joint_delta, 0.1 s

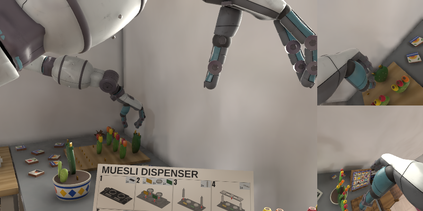R joints 71 69 -32 92 47 -91 42, 698 -651 559, 8 -6 -99, 80 -59 10, 119, tips 21 -14 152, 30 130 154, 6 130 155. L joints 79 55 -85 74 52 -47 26, 826 514 174, -1 26 -96, -100 4 2, 34, tips 21 -30 153, 33 -85 155, 9 -85 154. Torso joints 558. Camera 363 -1115 629, 34 92 -21, 94 -35 1

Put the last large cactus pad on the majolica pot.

R498501500500501501501500t500500500i500500500m500500500 L495472503454466485548501t500501500m500500500
